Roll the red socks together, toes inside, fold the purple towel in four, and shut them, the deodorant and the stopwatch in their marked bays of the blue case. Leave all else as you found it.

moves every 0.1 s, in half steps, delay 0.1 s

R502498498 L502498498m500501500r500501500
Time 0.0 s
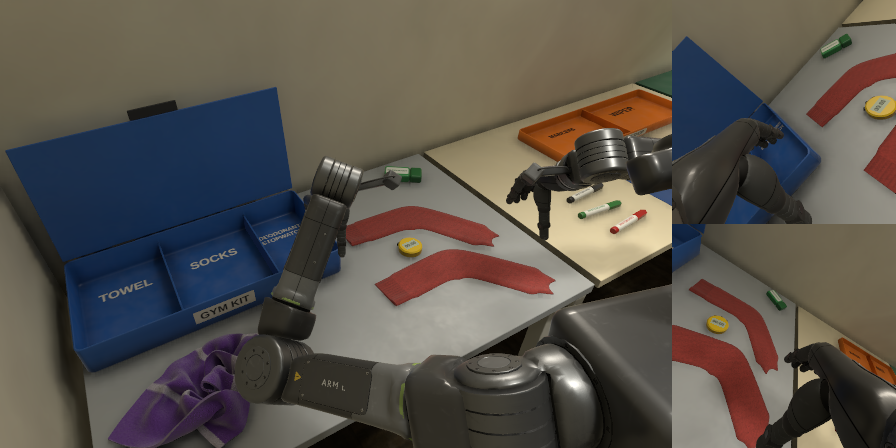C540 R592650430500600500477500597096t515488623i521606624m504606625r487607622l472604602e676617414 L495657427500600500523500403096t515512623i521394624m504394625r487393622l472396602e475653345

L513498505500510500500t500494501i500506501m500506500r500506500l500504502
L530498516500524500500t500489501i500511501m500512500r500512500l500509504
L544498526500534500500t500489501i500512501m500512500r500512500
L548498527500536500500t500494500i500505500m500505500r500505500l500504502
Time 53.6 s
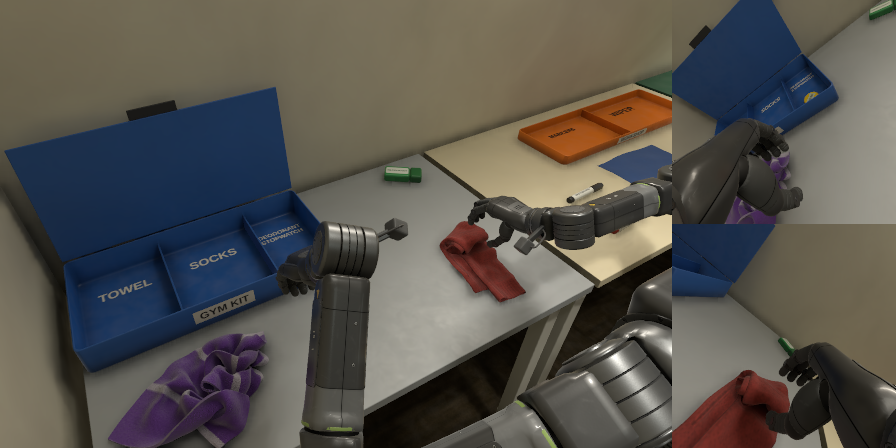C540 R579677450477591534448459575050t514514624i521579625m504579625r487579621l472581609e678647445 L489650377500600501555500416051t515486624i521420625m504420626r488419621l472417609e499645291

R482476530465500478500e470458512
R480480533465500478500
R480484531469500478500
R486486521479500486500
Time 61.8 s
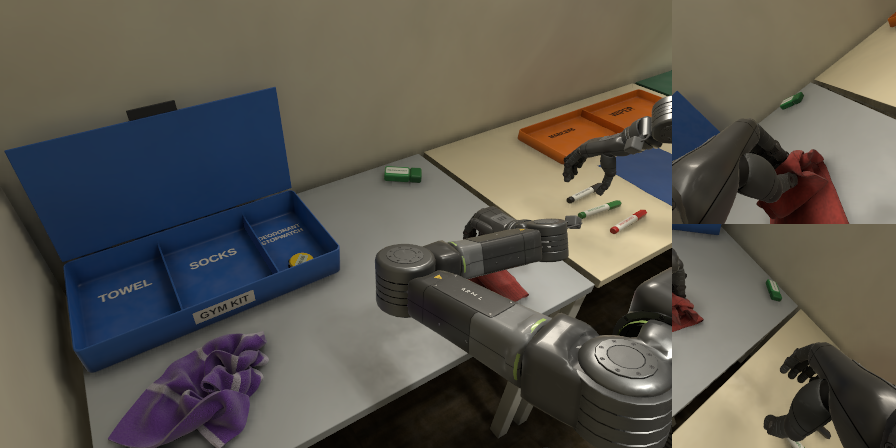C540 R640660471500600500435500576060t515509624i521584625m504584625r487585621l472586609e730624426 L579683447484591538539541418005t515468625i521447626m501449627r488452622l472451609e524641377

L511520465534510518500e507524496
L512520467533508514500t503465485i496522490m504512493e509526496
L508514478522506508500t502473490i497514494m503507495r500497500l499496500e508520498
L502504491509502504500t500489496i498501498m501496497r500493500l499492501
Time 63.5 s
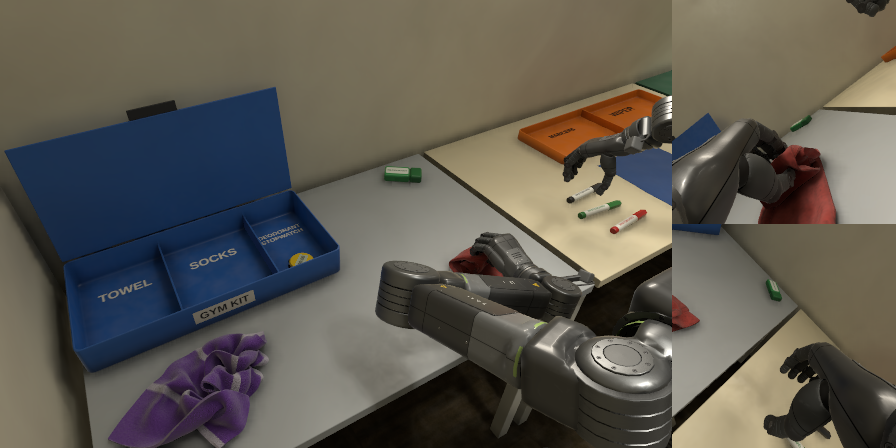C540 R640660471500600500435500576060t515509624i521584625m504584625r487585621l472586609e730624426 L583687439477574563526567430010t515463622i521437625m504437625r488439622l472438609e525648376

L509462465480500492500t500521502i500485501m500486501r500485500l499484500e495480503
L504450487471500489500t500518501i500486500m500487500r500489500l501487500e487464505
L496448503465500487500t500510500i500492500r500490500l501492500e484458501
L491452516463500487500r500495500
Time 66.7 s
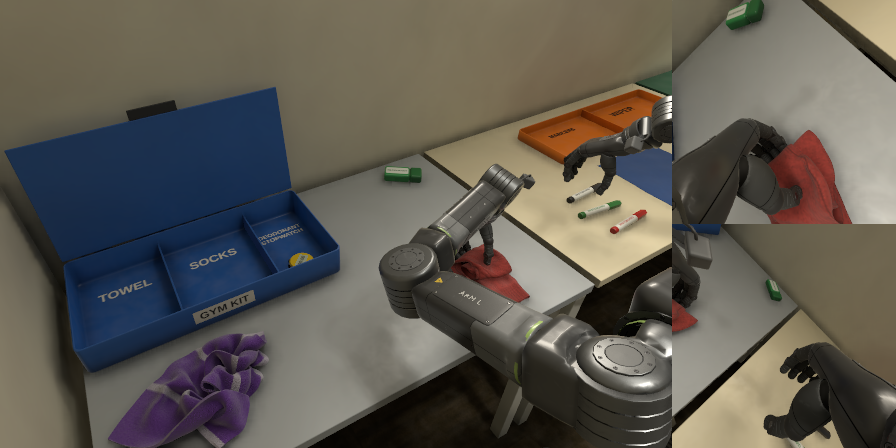C540 R640660471500600500436500576060t515509624i521584625m504584625r487585621l472586609e730624426 L577692444520593469550463422044t515484624i521425625m504425625r488425622l473416611e528643379

L503500493491500494500t500496500i500505500m500505500r500505500
L501500494491500494500t500496500i500505500m500505500r500505500
L500500492493500495500t500496500i500505500m500505500r500505500
L502500491495500497500t500496500i500505500m500505500r500505500
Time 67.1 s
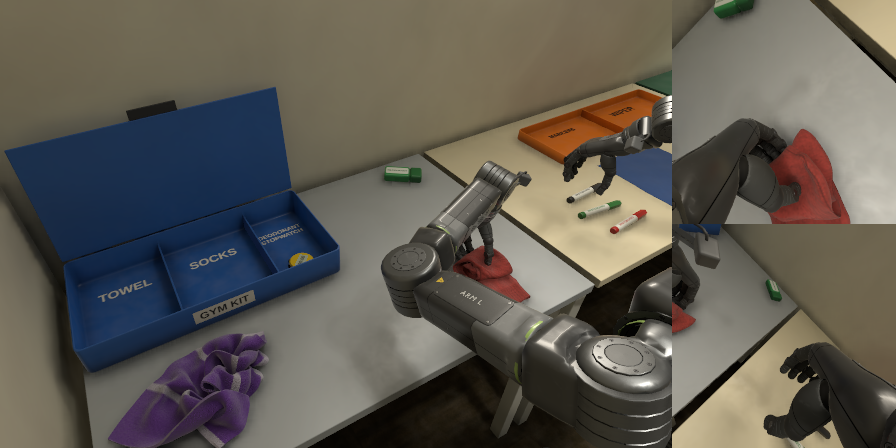C540 R640660471500600500435500576060t515509624i521584625m504584625r487585621l472586609e730624426 L578692443524590463548456424034t515480624i521431626m504432625r488431622l472410609e529643380

L503502493t500496500i500506500m500505500r500505500
L503502493t500495500i500506500m500505500r500505500
L503502493t500495500i500506500m500505500r500505500
L502502491t500494500i500507500m500505500r500506500
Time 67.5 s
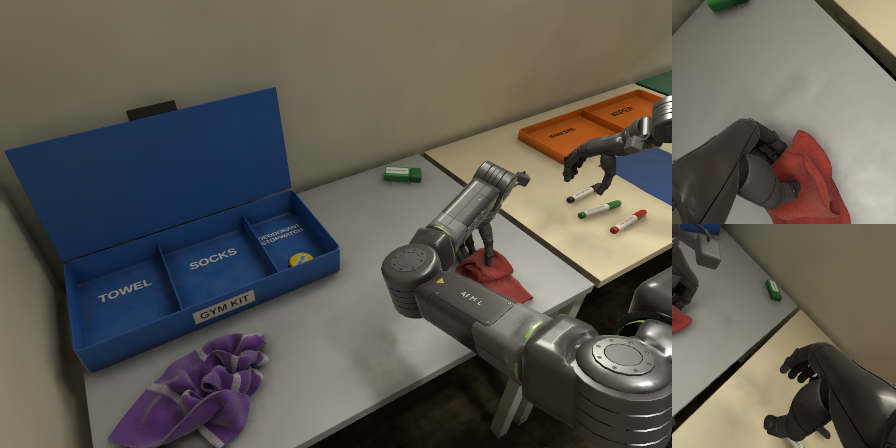C540 R640660471500600500435500576060t515509624i521584625m504584625r487585621l472586609e730624426 L579692442525588461547453425025t515477625i521437626m504437625r488437622l472410609e529644380

L502502491t500494500i500507500m500506500r500506500
L502502491t500493499i500508499m500506499r500506500
Lt500497499i500509499m500506499r500506499
Li500508499m500506500r500506499
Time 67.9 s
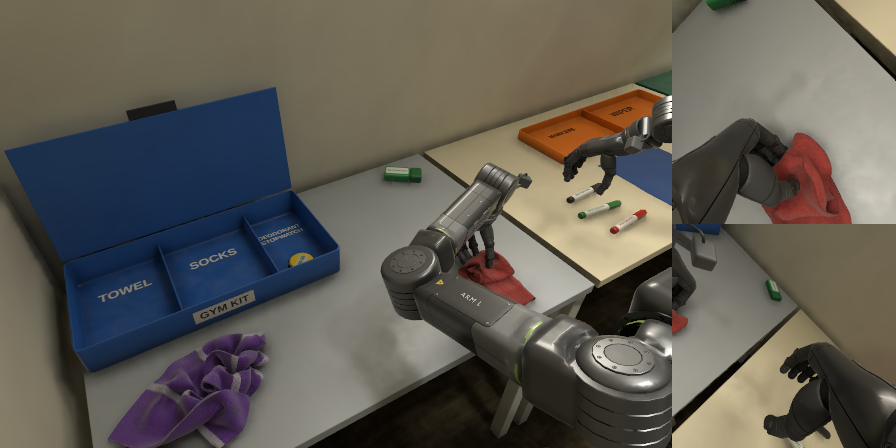C540 R640660471500600500436500576060t515509624i521584625m504584625r487585621l472586609e730624426 L579693441525588461547453425017t515475625i521443626m504443626r488444622l472410609e529644379

Li500509498m500506500r500506500
Lm500506499r500505500
L500500498i499504499m500502499r500504500
L501496496502500502500t501486498i499506498m500503499
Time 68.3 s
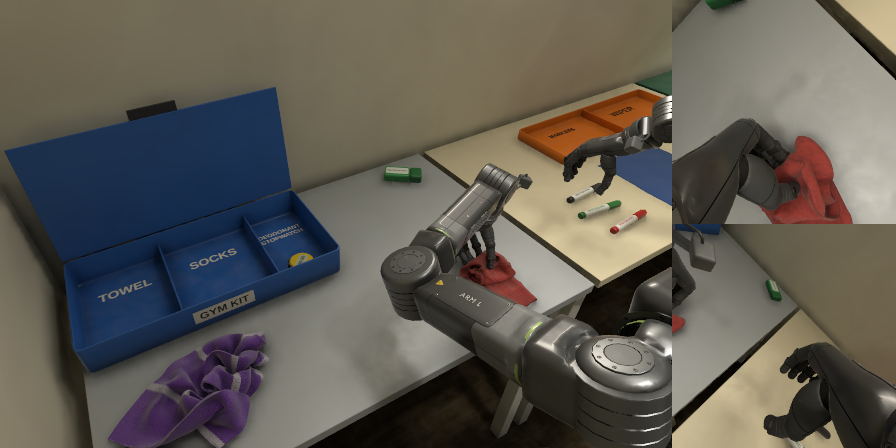C540 R640660471500600500436500576060t515509624i521584625m504584625r487585621l472586609e730624426 L579693441525588461547453425014t514479625i522450626m504449626r488450622l472410609e529644379

L504478489514500507500t502479496i498509497m501504498
L509456484526500515500t502476494i498512495m501505497
L510442480531500520500t502477494m501506497
L512438479533500520500
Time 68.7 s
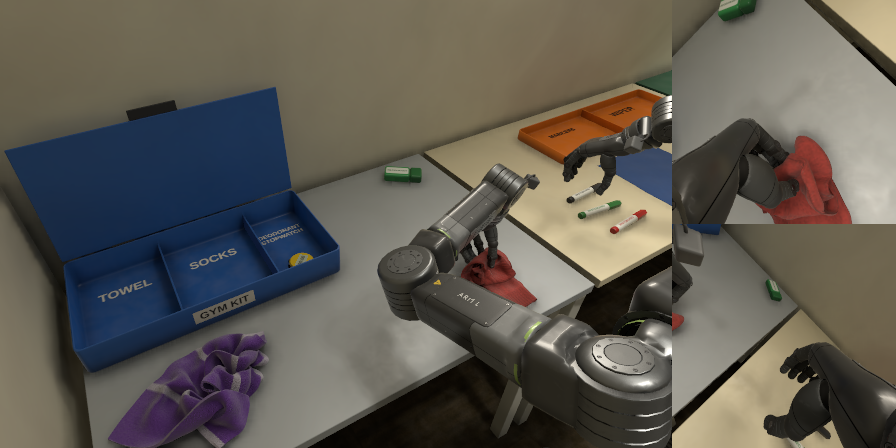C540 R640660471500600500435500576060t515509624i521584625m504584625r487585621l472586609e730624426 L580689440521593468550462422010t514475625i521450625m504450626r487452622l472410609e527643378

L510430480531500520500e491460506
L512418479528500519500e492436512
L509402484521500514500e495400513
L507394486514500507500e498376509
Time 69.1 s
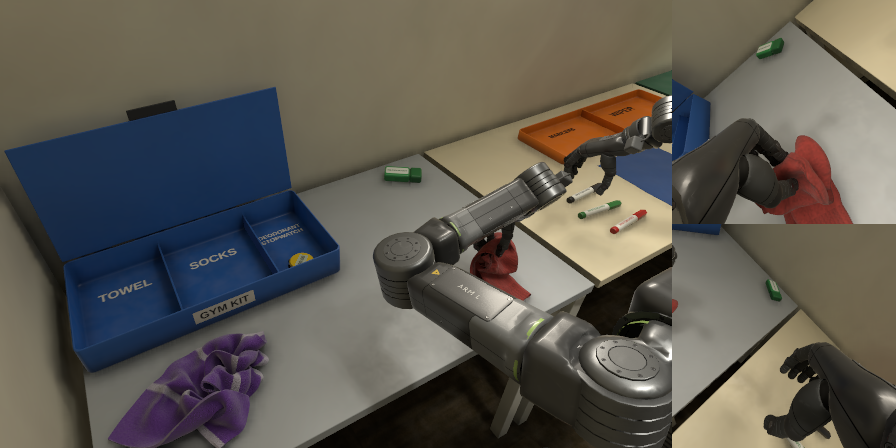C540 R640660471500600500436500576060t515509624i521584625m504584625r487585621l472586609e730624426 L582676437507599490553488416009t514474625i520450626m505449626r487451623l472410609e525634379

L504386489509500504500e502372502
L504388489505500505500e507382495
L504388491505500503500e512386487
L504396491505500503500e513400483
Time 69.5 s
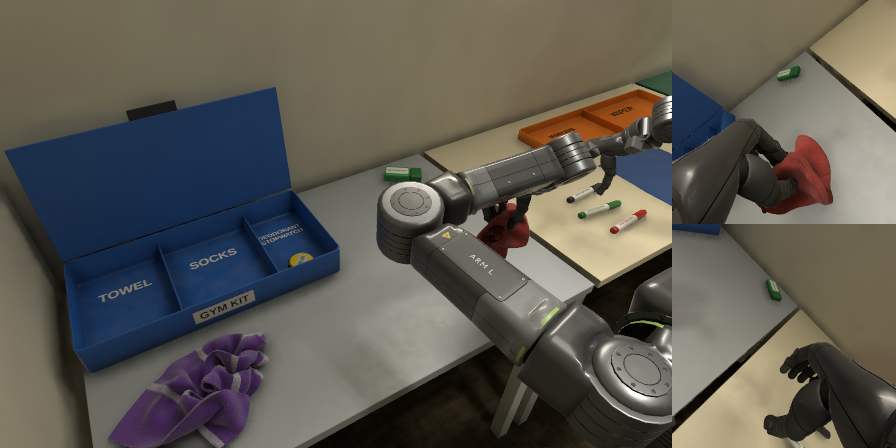C540 R640660471500600500435500576060t515509624i521584625m504584625r487585621l472586609e730624426 L583654435501600498554497416009t514474625i520450626m504449626r487451623l472410609e524610380

L502434491e510440488
L501470496
hold
L498500498
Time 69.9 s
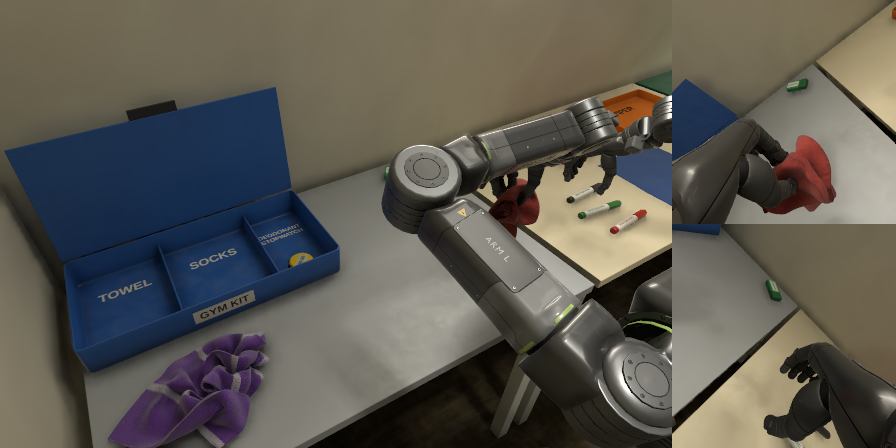C540 R641659471500600500435500576060t515509624i521584625m504584625r487585621l472586609e730624426 L584640434500600500554500416009t514474625i520449626m504449626r487451623l472410609e526596377

hold
hold
hold
hold
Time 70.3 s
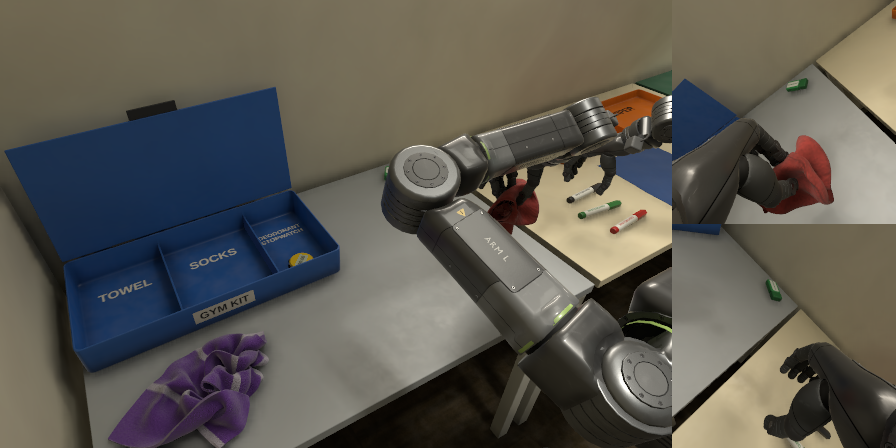C540 R640660471500600500435500576060t515509624i521584625m504584625r487585621l472586609e730624426 L584640434500600500554500416009t514474625i520449626m504449626r487451623l472410609e526596377

hold
hold
hold
hold
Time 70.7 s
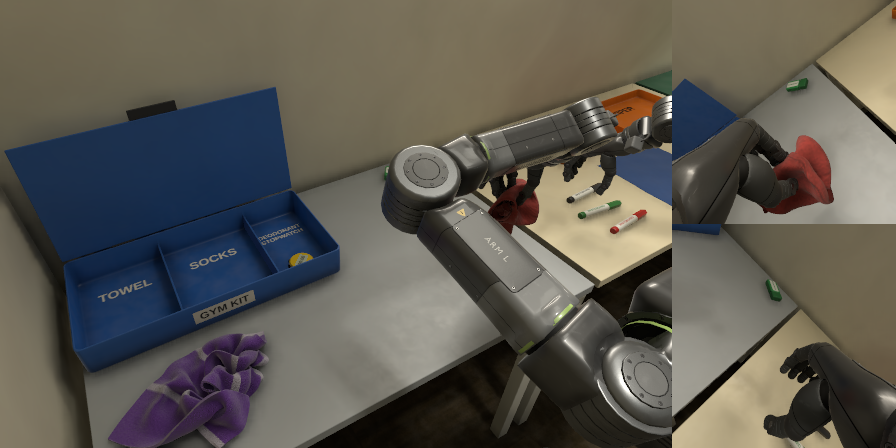C540 R640660471500600500435500576060t515509624i521584625m504584625r487585621l472586609e730624426 L584640434500600500554500416009t514474625i520449626m504449626r487451623l472410609e526596377

hold
hold
hold
hold
